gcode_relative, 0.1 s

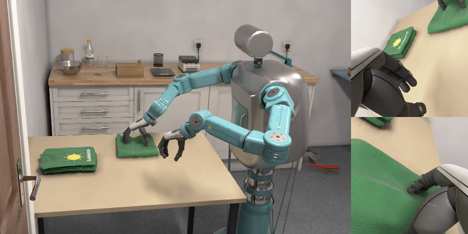R 596 -174 24, 1 0 -100, 91 -41 1, 94, tips 17 -8 123, 21 96 126, 5 106 125. L 498 246 153, 7 -6 -100, -77 63 -10, 30, tips 15 -24 124, 21 -69 125, 4 -69 125. Base. Camera 776 1661 856, -19 -92 -35, -98 18 5

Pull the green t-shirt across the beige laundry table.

T1 G91 G1 X0.0 Y0.2 Z2.6 A0.0 B0.0 C0.0 S93.2
T1 M100 (middle) 0.7 0.9 -1.2
T2 G91 G1 X0.0 Y0.0 Z0.0 A0.0 B0.0 C0.0 S29.9
